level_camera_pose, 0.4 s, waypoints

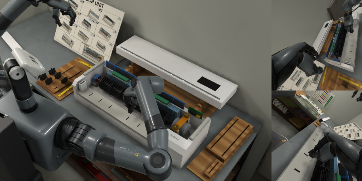R -22 1008 940, -2 100 3, -80 -4 60, 0, tips 17 40 123, 24 55 125, 6 55 124, -14 43 57. L -341 739 1240, 2 100 3, -98 2 -18, 35, tips 17 -21 124, 26 -73 125, 6 -73 124, -13 -41 66. Base. Camera 1165, 0 69 72, 100 0 0
R495752485498600503420496560000t500500500i500500500m500500500r500500500 L415685560502600503402502482035t500500500i500500500m500500500r500500500 B500500500

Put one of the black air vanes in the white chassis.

R512755468496600503420495560000t504524489i499485494m500489494 L415685560502600503402502482036t501500499m500499500
